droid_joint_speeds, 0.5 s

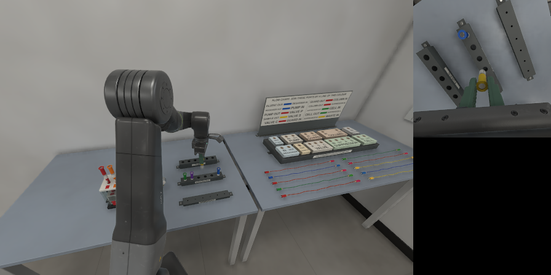R joints 49 37 79 0 63 -87, 352 -439 154, 1 0 -100, -61 79 0, 18. Torso joints 431. Base. Camera -103 -62 691, 62 -55 -56, -67 -74 0

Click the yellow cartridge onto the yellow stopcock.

[-0.39, -0.33, 0.14, -0.01, 0.19, 0.39, 1.00, 0.000, 0.000, 0.000, 0.000]
